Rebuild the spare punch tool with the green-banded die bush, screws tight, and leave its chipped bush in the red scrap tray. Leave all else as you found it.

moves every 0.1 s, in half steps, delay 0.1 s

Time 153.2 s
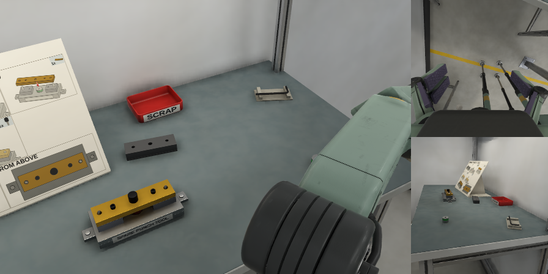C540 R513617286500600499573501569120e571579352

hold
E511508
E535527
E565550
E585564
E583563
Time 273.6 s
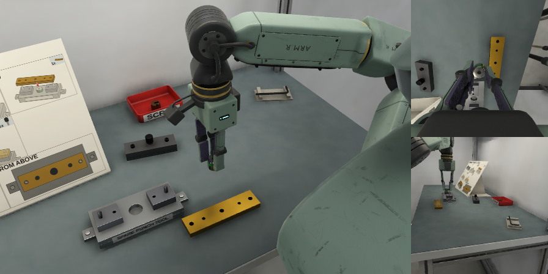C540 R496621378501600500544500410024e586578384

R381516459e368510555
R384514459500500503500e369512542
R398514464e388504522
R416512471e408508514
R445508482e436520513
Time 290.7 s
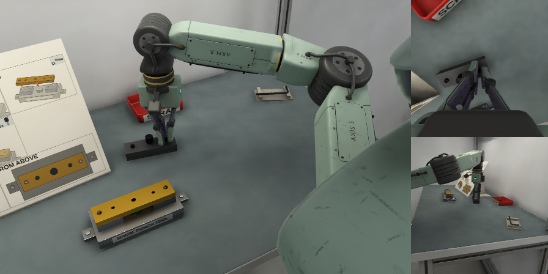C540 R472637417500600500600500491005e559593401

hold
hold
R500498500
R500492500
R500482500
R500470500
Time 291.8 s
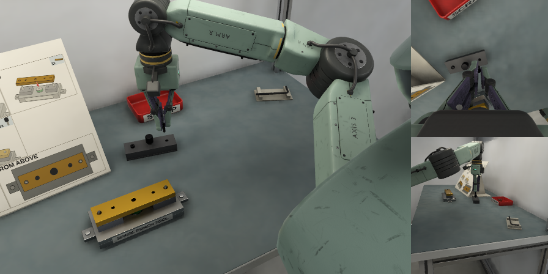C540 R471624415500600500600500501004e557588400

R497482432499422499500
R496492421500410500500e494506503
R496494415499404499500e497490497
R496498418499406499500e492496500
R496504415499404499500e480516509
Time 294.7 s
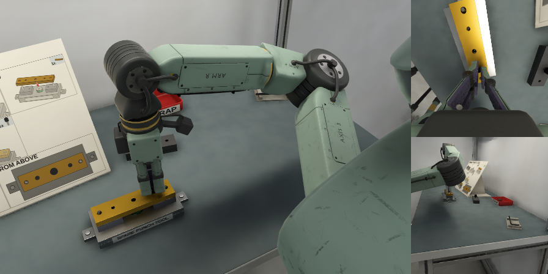C540 R469629371500600500477500597004e549595403

hold
R500504500500534500500
R500504500500570500500
R500504500500594500500e521450481
R500504500500610500500
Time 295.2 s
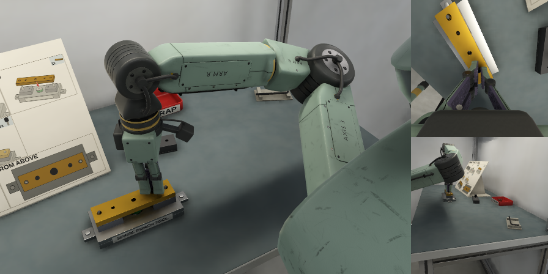C540 R469629371500600500511500599004e550592402

R500504500500616500500e518458481
R500504500500618500500e511476489
R500504500501618501500e503496497
R499504499501616501500e500504503
R499504499501616501500e501498499
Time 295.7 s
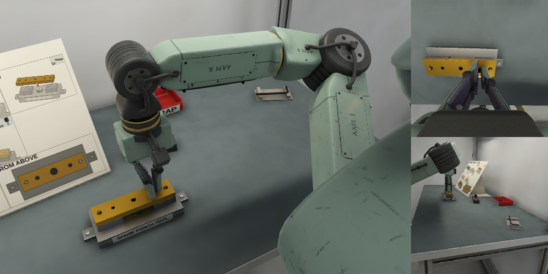C540 R469629370500600500593500537004e554583398

R499504499501618501500e501498499
R499504499500618500500e500506503
R499504499499618501500e499502501
R497504500501616501500e501496499
R497504500501618501500e499502501
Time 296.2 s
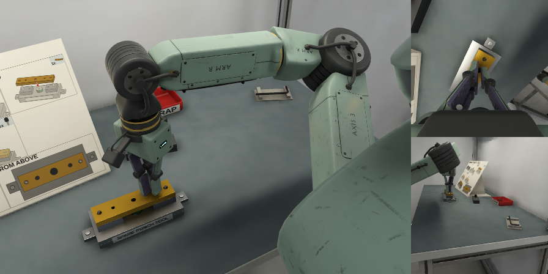C540 R469629370500600500576500435004e554582398

R497504500501618501500e499504501
R497504500500618500500e501496499
R497502500500618500500e499500501
R499502501501618501500e497506503
R499502501501618501500e501498499
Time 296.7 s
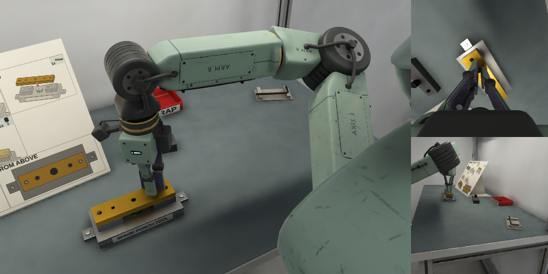C540 R469629370500600500476500403004e553582398

R499502501500618500500e499498499
R499502501500616500500e497504503
R499502501500614500500e500500500
R499502501500618500500e500496497
R499502501503616500500e499502501
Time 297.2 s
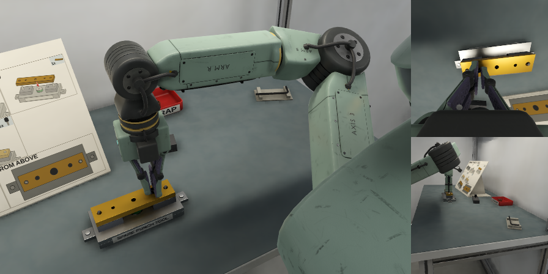C540 R469629370500600499401500488004e554582398

R499502501501616501500e499504501
R500502500500612500500e503496497
R500502500500600500500
R500502500500582500500e511466483
R500502500500548500500
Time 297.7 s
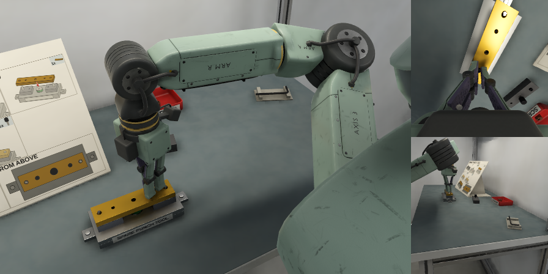C540 R469629370500600500434500575004e555578396

hold
hold
hold
R499502499500500500510
hold
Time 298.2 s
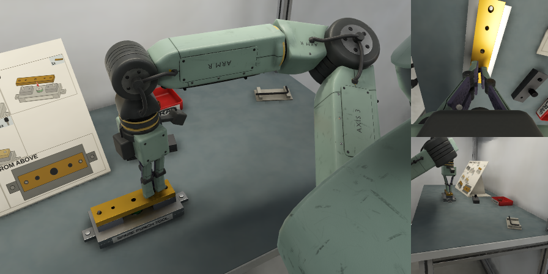C540 R469629370500600500441500580005e555577395

hold
hold
R500498500500482500500
R500498500500452500500
R501498499500424500500
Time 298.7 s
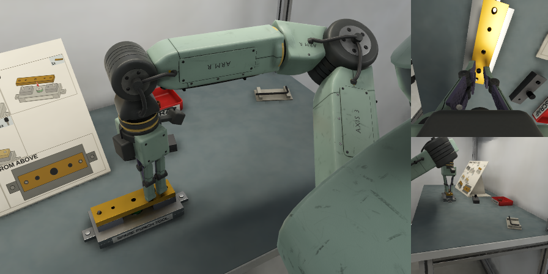C540 R469630370500600500433500574016e555577396

R501498499500404500500e483554526
R500498500500396500500
R500500500499390499500
R500500500499392499500e487522510
R500502500500390500500e499496499
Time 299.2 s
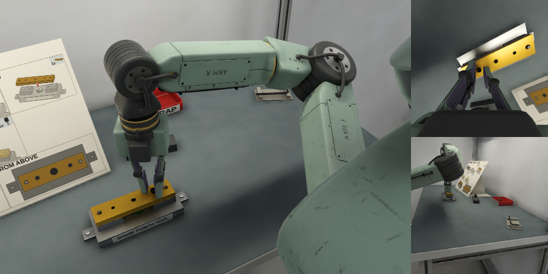C540 R469629370500600499401500490016e551590402

R500500500500392500500e501496499
R501500499500390500500e501498499
R500500500500392500500e500500500
R500500500500390500500e496504501
R500500500500390500500e500500500
